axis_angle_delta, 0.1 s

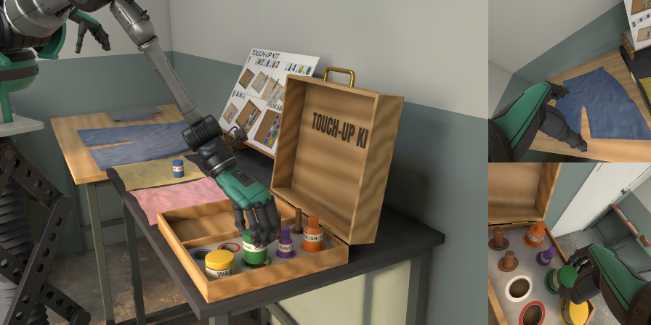R 181 -709 85, 1 -1 -100, 12 -99 1, 42, tips 16 17 124, 21 74 125, 4 74 125, -12 68 122, -28 70 109. L 479 287 383, 0 0 -100, -100 1 0, 96, tips 15 12 123, 21 -106 124, 4 -106 125, -13 -107 122, -28 -104 102. Base. Camera -451 -1261 509, 70 64 -31, 66 -75 -3

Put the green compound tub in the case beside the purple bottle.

right position: 0.1 0.0 -0.4; gripper: 2.7; thumb: 0.1 0.9 -0.1; index: 0.0 -0.5 -0.1; middle: 0.0 -0.4 -0.1; ring: 0.0 0.0 0.0; little: 0.0 0.0 0.0
left position: 0.0 0.0 0.0
base: 0.0 0.0 0.0
